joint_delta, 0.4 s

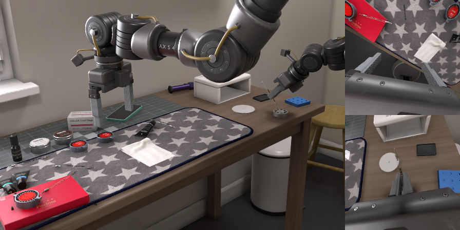R joints -22 14 4 96 -1 -34 22, 385 -411 65, 65 -17 -74, -26 -97 0, 6. L joints 30 -2 -5 70 2 -100 3, 594 218 183, 0 0 -100, 0 -100 0, 110. Torso joints 945. Camera -16 957 546, 48 -80 -37, -86 -50 -4

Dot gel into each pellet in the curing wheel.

R488487491531520483483494 L500500501500500500500500
